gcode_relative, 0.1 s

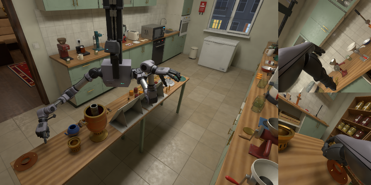R 595 -516 113, 35 18 -92, 91 17 38, 0, tips 33 78 95, 26 110 121, 5 40 64, -11 37 58, -27 36 55. L 511 433 608, 27 67 -69, -50 -51 -70, 96, tips 15 12 123, 26 -105 124, 5 -106 125, -16 -106 122, -40 -102 103. Base. Camera 1405 168 1117, -83 4 -55, 2 100 4

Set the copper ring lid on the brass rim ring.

T1 G91 G1 X7.1 Y-14.4 Z-11.6 A0.5 B-0.3 C-3.7 S0.0
